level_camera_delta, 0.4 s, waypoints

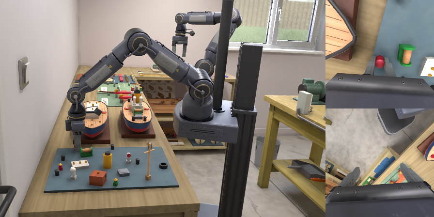R 116 238 2000, 0 100 -1, -57 -1 -82, 110. L -318 539 1203, 0 100 -1, 37 -1 -93, 22. Base. Camera 563, 2 28 96, 100 -6 0

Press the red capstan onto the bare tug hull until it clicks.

R500500500 L500476500500500500478 B500500500
